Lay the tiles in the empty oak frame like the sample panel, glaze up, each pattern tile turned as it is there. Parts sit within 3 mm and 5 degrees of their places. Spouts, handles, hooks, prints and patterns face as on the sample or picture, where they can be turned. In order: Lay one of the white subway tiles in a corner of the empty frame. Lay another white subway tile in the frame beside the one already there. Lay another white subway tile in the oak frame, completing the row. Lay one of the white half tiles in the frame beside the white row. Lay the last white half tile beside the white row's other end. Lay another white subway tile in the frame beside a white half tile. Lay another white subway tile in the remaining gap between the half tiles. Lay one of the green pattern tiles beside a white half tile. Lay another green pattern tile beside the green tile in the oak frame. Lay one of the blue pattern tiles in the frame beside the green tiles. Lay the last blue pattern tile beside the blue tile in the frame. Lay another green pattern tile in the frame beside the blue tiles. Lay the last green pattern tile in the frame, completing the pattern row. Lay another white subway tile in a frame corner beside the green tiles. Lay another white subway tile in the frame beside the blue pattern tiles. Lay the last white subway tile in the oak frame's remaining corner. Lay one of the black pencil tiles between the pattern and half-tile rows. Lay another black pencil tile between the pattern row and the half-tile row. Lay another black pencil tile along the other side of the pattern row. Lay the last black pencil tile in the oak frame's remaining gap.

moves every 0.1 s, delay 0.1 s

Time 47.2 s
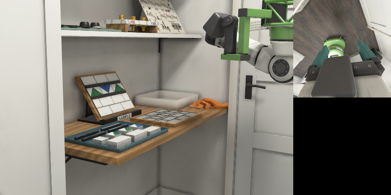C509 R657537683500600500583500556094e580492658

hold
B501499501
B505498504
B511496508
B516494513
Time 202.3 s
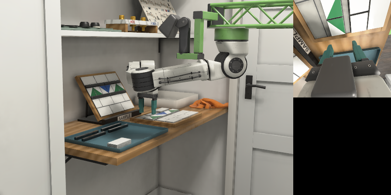C509 R503594703500600501585501447063e498541623

R484500446
R484500447
R484500447e518497451
R484500447e520495453
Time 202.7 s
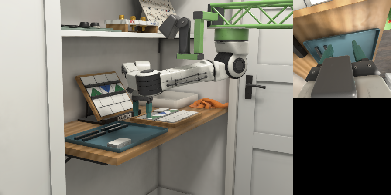C509 R496594680500600501585501447063e503542601

R483499446
R484499446
R484499446
R484500447
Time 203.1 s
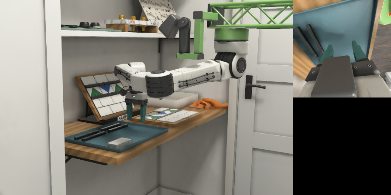C509 R489594658500600501585500447063e513540581

R484500447e526494468
R484500447
R484499446
R484500447
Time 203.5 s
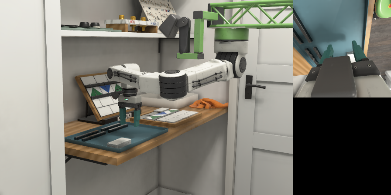C509 R482594636500600500585500447063e524539567

R484501448e523496480
R485502450e520494483
R487503457
R490505467
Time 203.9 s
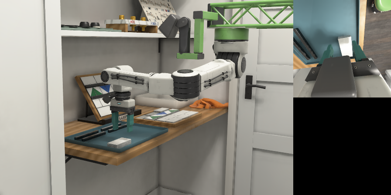C509 R476594615500600500585500447063e534538558

R494508481
R498509492
R500506499
hold
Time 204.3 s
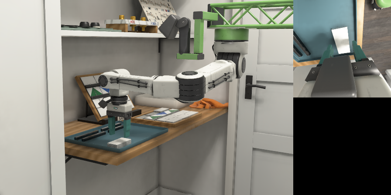C509 R474597608500600500585500447063e538539555

hold
hold
R500505500
R500510500
R500513500
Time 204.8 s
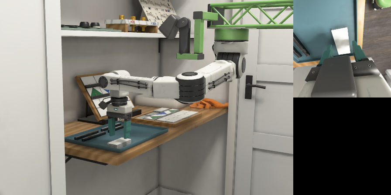C509 R474599608500600500585500447063e538540556

R500512500
R500509500
R500506500
hold
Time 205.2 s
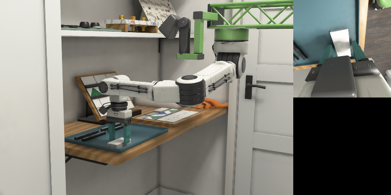C509 R474604608500600500585500447063e538543556

hold
R500499500500500500460
R500499500500500500460
R500499500500500500460
hold
R500500500
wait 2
